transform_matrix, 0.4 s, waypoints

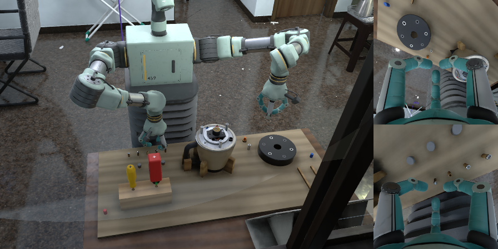R 295 -48 60, 0 0 -100, -84 -54 0, 34, tips 0 -25 133, 22 12 132, -22 13 132. L 404 381 276, 0 0 -100, 87 -48 0, 16, tips 0 16 133, 14 -8 133, -14 -8 133. Base. Camera 1312 -103 1046, -75 14 -65, 16 99 3
right matrix: 0.537 -0.844 0.002 0.295 -0.844 -0.537 -0.005 -0.048 0.005 0.001 -1.000 0.060; gripper: 0.034; thumb: 0.000 -0.025 0.133; index: 0.022 0.012 0.132; middle: -0.022 0.013 0.132
left matrix: 0.484 0.875 0.000 0.404 0.875 -0.484 -0.003 0.381 -0.003 0.001 -1.000 0.276; gripper: 0.016; thumb: 0.000 0.016 0.133; index: 0.014 -0.008 0.133; middle: -0.014 -0.008 0.133
base: 0.000 0.000 0.000

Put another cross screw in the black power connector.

right matrix: 0.537 -0.843 0.002 0.295 -0.843 -0.537 -0.005 -0.049 0.005 0.001 -1.000 0.038; gripper: 0.025; thumb: 0.000 -0.020 0.133; index: 0.018 0.010 0.132; middle: -0.018 0.011 0.132
left matrix: 0.484 0.875 0.000 0.405 0.875 -0.484 -0.004 0.381 -0.003 0.002 -1.000 0.275; gripper: 0.017; index: 0.015 -0.008 0.133; middle: -0.015 -0.008 0.133
base: 0.000 0.000 -0.001
